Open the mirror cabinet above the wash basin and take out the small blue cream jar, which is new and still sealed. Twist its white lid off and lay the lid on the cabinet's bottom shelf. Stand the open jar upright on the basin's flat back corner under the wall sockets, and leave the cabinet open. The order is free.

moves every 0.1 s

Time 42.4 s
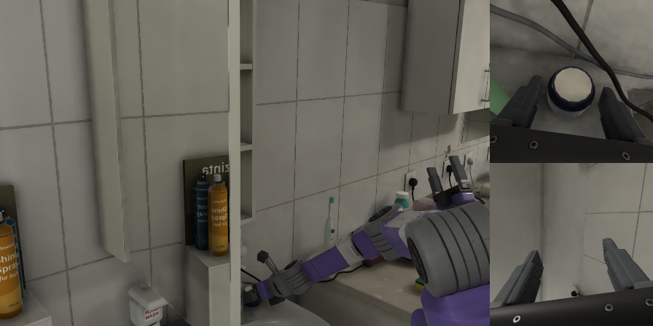C513 R639574562485418555464557574076e653570476 L505672552449559563578500562072e579592477

L515482481
L519479478
L522476474e534472500
L522474472e532471498
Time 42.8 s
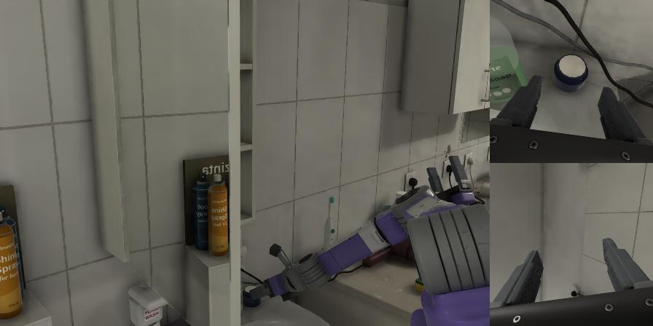C513 R639574562485418555464557574076e653570476 L512664543449559563578500562072e593582477

L521476473
L516481480
L511487486
L506494493
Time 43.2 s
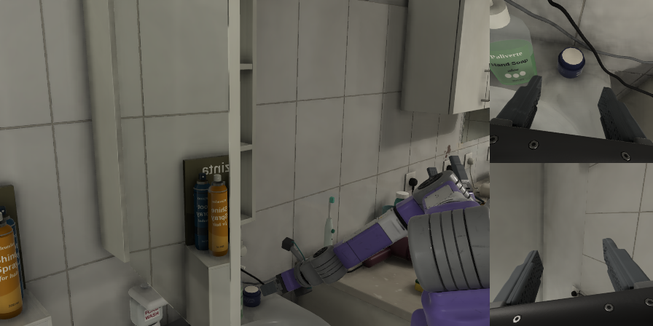C513 R639574562485418555464557574076e653570476 L520655533449559563578500562072e603573475

hold
hold
hold
hold
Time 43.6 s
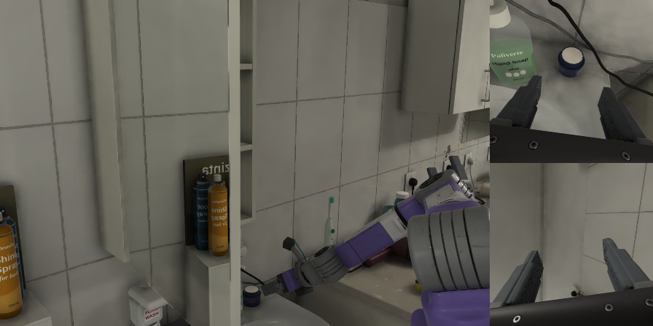C513 R639574562485418555464557574076e653570476 L520655533449559563578500563072e604573475

hold
hold
hold
hold
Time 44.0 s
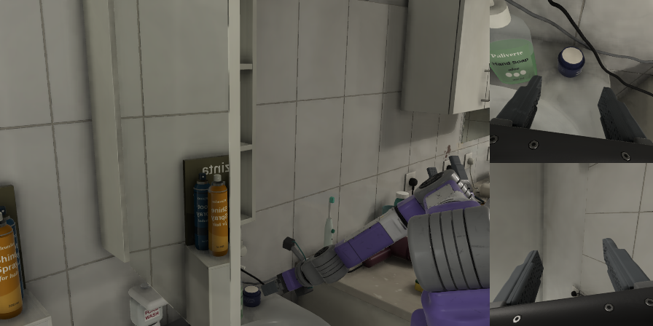C513 R639574562485418555464557574076e653570476 L520655533449559563578500563072e604573475

hold
hold
hold
hold
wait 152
done
